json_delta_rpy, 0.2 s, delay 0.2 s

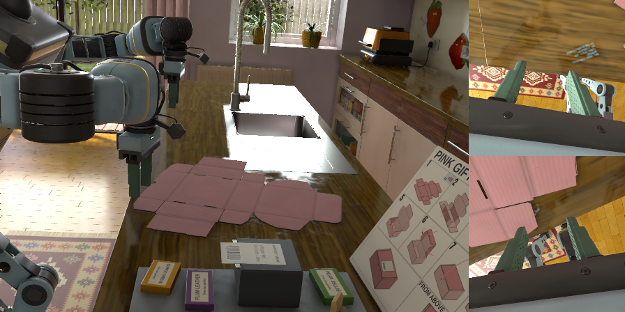R 420 -150 860, 1 0 -100, -24 -97 0, 53. L 454 348 926, -1 -1 -100, -7 -100 1, 55. Base. Camera 542 -1144 1270, 6 95 -32, 100 -5 7

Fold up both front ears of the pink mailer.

{"right": {"position": {"x": -0.3, "y": 0.2, "z": -4.5}, "grip": 0.00}, "left": {"position": {"x": 12.2, "y": -39.4, "z": -20.9}, "rotation": {"roll": 0.3, "pitch": -0.1, "yaw": -2.6}, "grip": 0.00}}
